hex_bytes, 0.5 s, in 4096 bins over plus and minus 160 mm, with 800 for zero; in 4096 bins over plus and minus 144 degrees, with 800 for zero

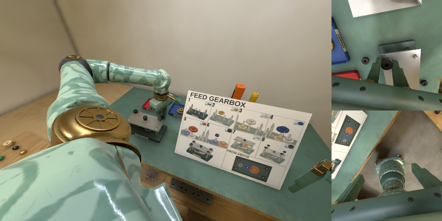R 295 276 41, 0 100 0, 47 0 -88, 110. L -20 421 470, 0 100 1, -70 0 -72, 25. Base. Head 62 39. Camera 525, 0 63 78, 100 0 0

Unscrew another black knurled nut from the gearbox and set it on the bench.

80080080080080080000080077A70D8018028E0FFD800800800800800
